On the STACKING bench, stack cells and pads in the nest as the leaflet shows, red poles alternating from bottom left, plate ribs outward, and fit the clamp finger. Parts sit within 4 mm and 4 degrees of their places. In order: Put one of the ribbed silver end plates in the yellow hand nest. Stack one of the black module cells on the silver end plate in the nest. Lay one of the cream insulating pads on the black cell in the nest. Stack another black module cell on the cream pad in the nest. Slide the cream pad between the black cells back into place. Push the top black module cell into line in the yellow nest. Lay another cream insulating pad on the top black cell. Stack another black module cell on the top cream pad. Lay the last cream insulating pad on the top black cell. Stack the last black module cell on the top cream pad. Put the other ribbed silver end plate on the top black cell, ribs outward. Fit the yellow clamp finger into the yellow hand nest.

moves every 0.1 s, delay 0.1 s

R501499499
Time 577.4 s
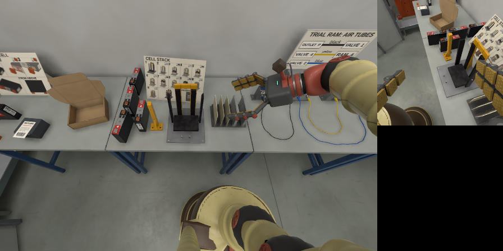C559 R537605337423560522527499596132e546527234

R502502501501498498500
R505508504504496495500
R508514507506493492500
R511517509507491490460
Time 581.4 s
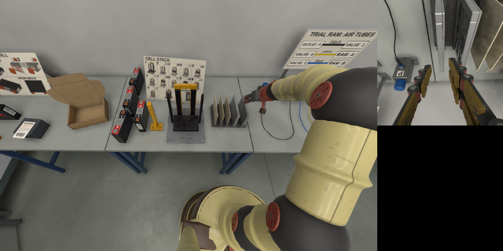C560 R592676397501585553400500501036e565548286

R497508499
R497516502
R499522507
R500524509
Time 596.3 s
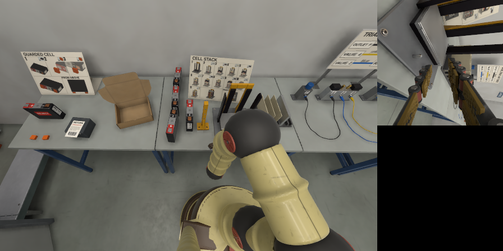C559 R565699345552538577530408525037e532570283

R467479494498506518500
R464479500498506519500
R462479504498506519500
R460478508498506518500
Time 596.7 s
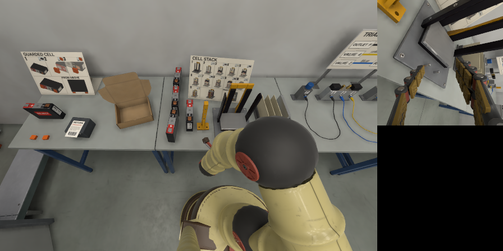C559 R551691343546553571555420524065e533554269

R458478512498506518500
R456479517497506519500
R456479520497506519500
R456480524498505519500
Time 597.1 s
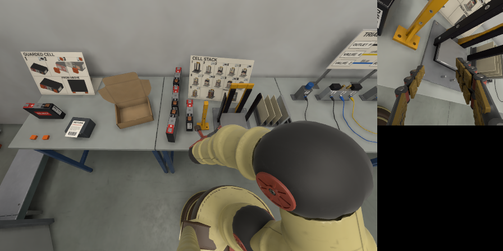C559 R534683348537566566576438520065e535545261

R456482527498506518500
R458484530497506518500
R460487533497506518500
R465491536497506518500
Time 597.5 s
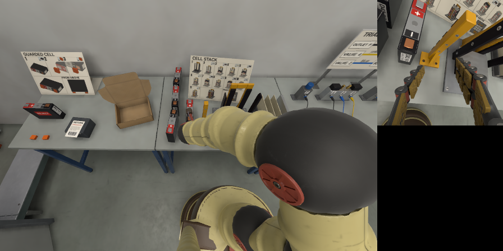C559 R515676359524576560591460514065e533541263

R470495538497507518500
R479501540497507517500
R487507539496507516500
R497511534496506514500
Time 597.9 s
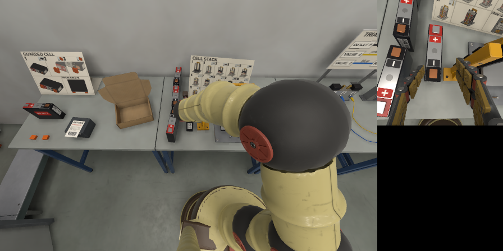C560 R502675375510583554599484505065e530541274

R503512527497505511500
R505508514499503506500
R503501504
R501497498
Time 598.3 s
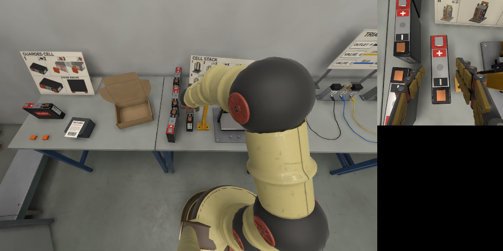C560 R502680386501587549600500498065e529543285

hold
R501501500
R501509503
R500518506500499500500
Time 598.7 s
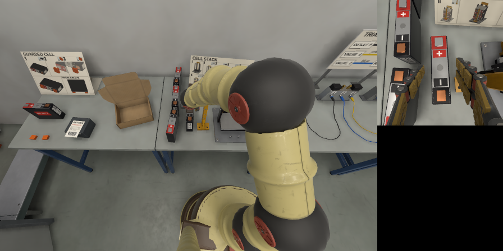C560 R502680387501587550600500498065e529543286

R500524507
R500524508
R501523507
R501519506501500501460
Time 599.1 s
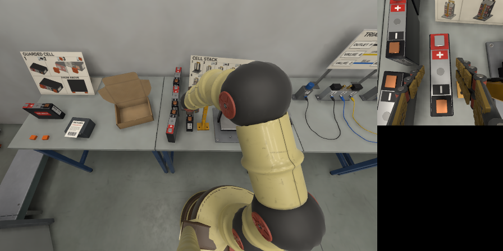C560 R501690390501587550600500499065e527550292

R501513504501500501460
R501506502501500500460
R501502500
hold
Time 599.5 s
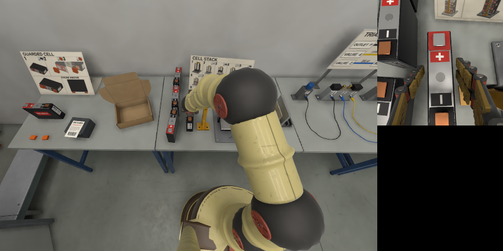C560 R501696392500587550600500499064e526556295

R501498498500500500460
R501498498500500500460
R501498498500500500490
R501498498500500500490
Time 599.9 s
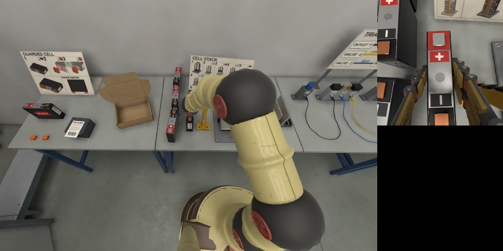C560 R502697393501586550600500499045e526556295

R501498498500500500490
hold
hold
hold
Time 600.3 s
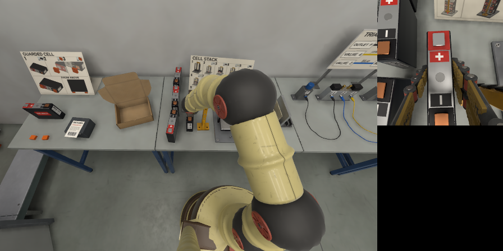C560 R502697392501586550600500499044e526556295

R500487498
R499475497500499499500
R494459494501494496500
R489449488503489493500
R486442482504487491500
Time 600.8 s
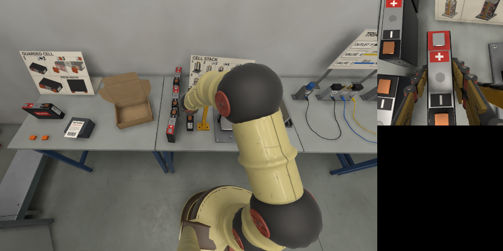C560 R501691390501587549600497502044e527550291

R486442482504486490500
R487447485505486490500
R489453488505486489500
R490455489506487488500
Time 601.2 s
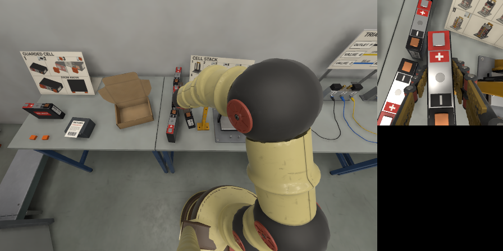C560 R496672384504584554596482522044e528540279

R492455489507488488500
R493457489507488488500
R496460489507488488500
R498463491508488488500
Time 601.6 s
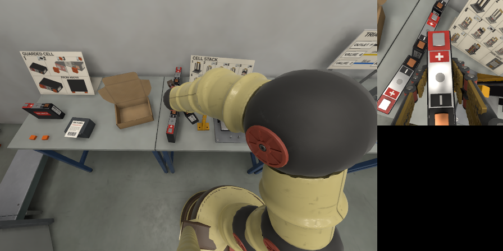C560 R492657379508578562586463536044e530534268

R499466492509489488500
R501468492509490487500
R503471492510490487500
R505474493511490487500
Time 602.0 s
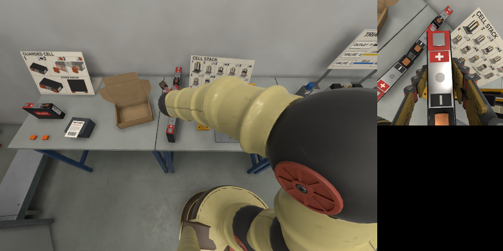C560 R492645376510569572571444544044e534532259

R508475494511490487500
R510477495511491487500
R511479495511492488500
R513482495512492488500
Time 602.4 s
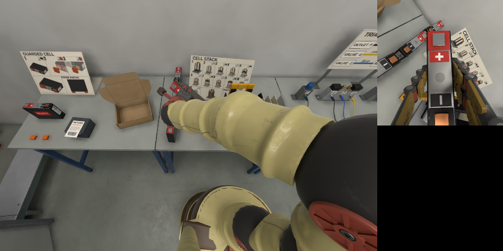C560 R494637374508555583553427543044e538532252

R515484496513492488500
R519485497514492488500
R522487497514492488500
R525490497514492489500
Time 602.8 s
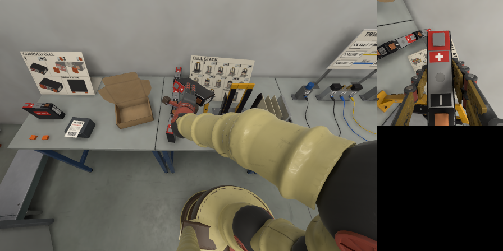C560 R500632374504538592535413535044e542533248

R528492497515493489500
R532494497515493490500
R535495497515493490500
R539497497514493491500
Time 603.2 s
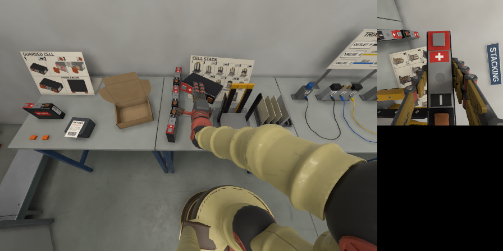C560 R510631373494520598519404520044e546537245

R540499496513493492500
R539501495512493494500
R538501494511494495500
R537501494509495496500
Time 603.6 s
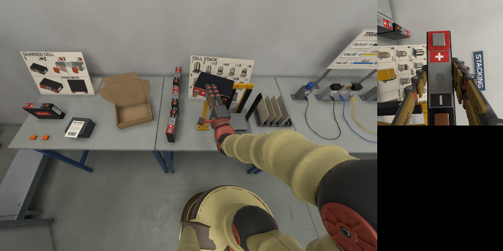C560 R526633372481505598508401506044e548541248

R537501494508495496500
R538501493507494497500
R539501492506494497500
R541502491505494498500
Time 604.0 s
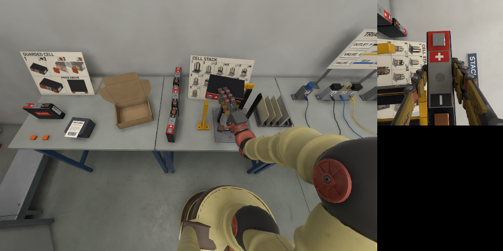C560 R541636369469498595504400499044e553545255

R542502489505494498500
R543502487504493498500
R543502487503493498500
R539502487502494498500
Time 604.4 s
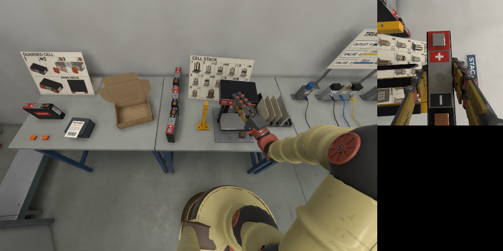C560 R558639364457498590502400498044e563548261

R532500489501496499500
R517497494502498499500
R505495499
hold
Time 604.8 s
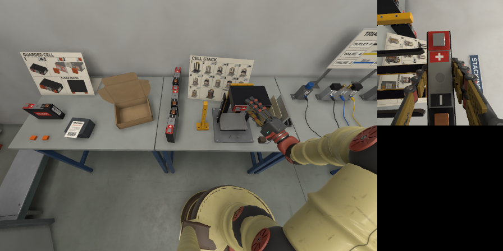C560 R571642360450501587500400501044e571549263

hold
R499495499505500500500
R500495499
R500502499505501499500
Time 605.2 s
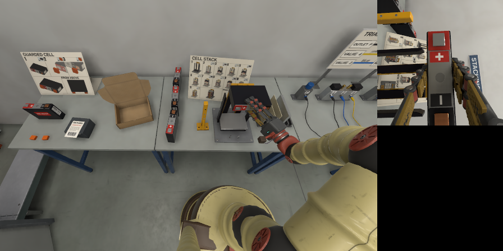C560 R571642360450500587500400500044e572549263

R500513500
R499520500504501499500
R500518500
R500517499
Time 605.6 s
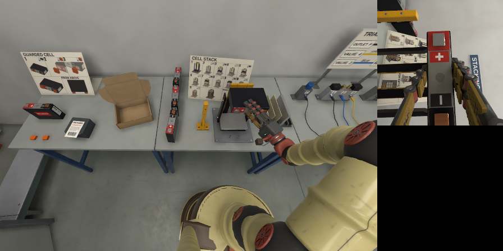C560 R571648361451499587499400498044e576554268

R500522498
R499532498
R500541499
R500546499
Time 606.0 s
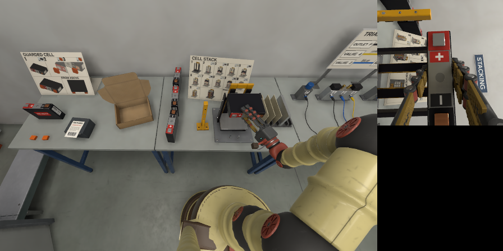C560 R571660361451499587499400498044e582562275

R500547498
R499547497
R499546497
R499546498
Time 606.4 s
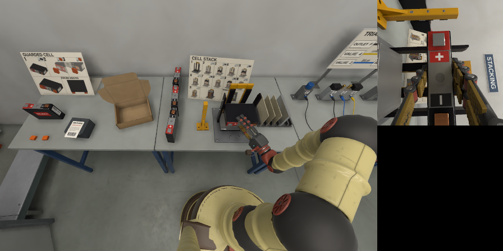C560 R571682360451498587499400498044e592580285

R499546499
R499538498
R499523498
R499509498
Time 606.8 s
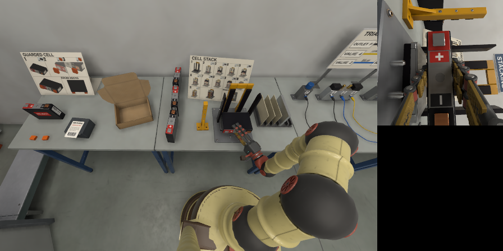C560 R571702360451498587500400498044e599599293

R499503499
R499502499501500500517
hold
hold
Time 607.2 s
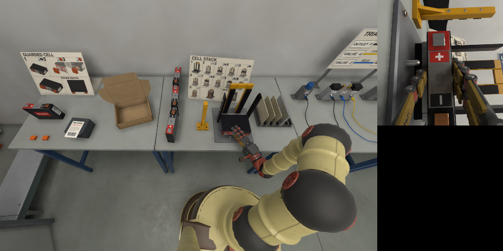C560 R571707360451500587499400500044e600603294

hold
hold
hold
R499501499
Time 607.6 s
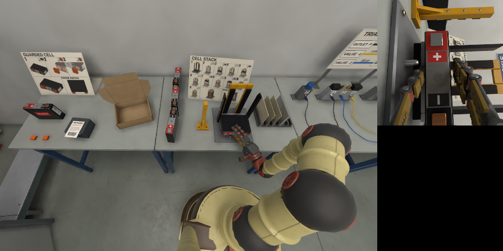C560 R571706361451498587499400498057e600603295

hold
hold
hold
hold
hold
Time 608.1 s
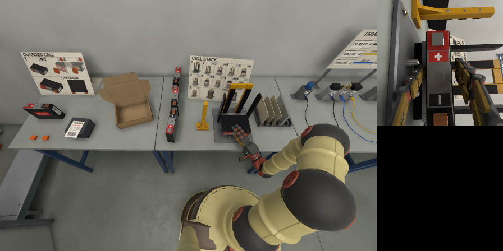C560 R571707361451498587499400498062e600604295

R498499499
hold
hold
hold
R504498490
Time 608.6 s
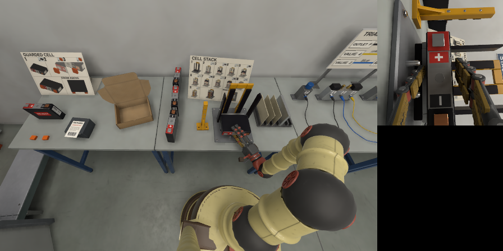C560 R571707361451498587499400498062e600604295

R510498480
R514498473
R515496473
R509489479e504492479
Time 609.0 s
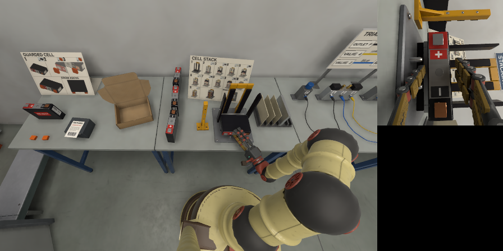C560 R574707354452498587499400498062e605604290

R501481488e493484483
R491482497
R487488504
R490495510
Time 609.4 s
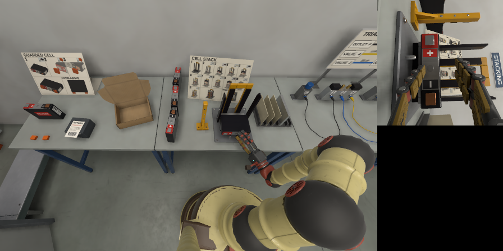C559 R575702349452498588499400498062e604599284

R497497515
R499499520
R500499525
R500498525
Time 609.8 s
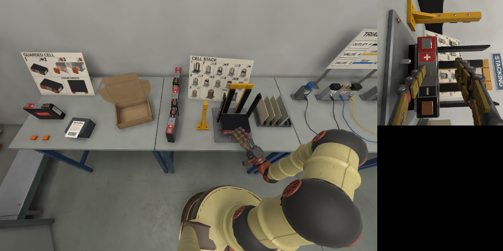C559 R573701355451498587500400498061e601598289

R499498521
R499498514
R499498508
R500497506501501499500
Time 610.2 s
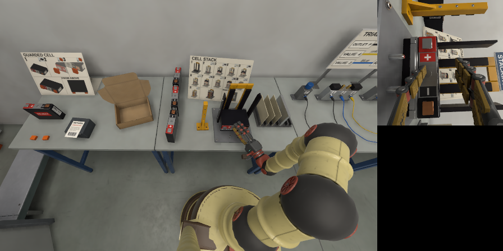C560 R573701363451499587500400498062e598599293

hold
hold
hold
R499497494
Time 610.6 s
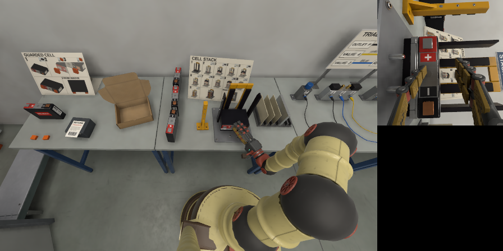C559 R573701364452500587499400500062e598598294

R499496484502500499500
R498498479501499493500
R499498482499498487462
R501496488497497484500
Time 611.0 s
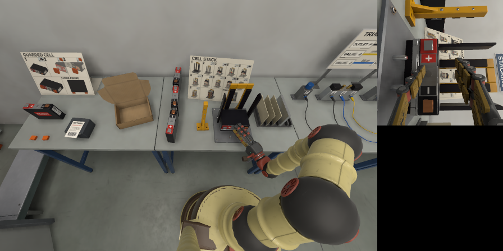C560 R573701358451501587495400499062e599596289

R504495492496497482500
R507493496496497481500
R511490499496497481500
R515487502497497482500
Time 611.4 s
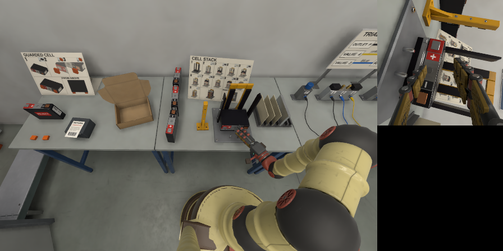C559 R575700355451518585470405503052e596585283

R518486504497497482500
R522484507497497481500
R525481510496497481500
R528479513496497482500e483475488
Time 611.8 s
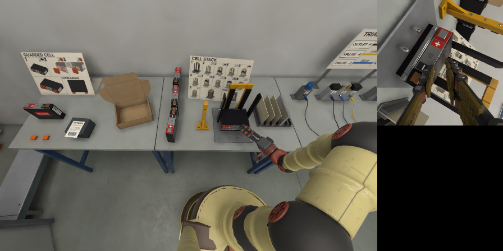C559 R583694357454535582445416505024e590572277

R532478516497498482500e484478489
R535477519497498481500e487482492
R537476522497497481500
R539476525497497481500
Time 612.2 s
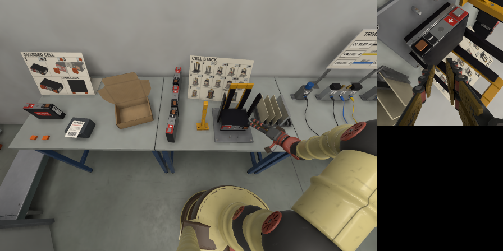C559 R597686364463550578425434506024e584562272

R540478526497498482500
R540480527497498482500
R539482528497498481500
R536486528496497481500
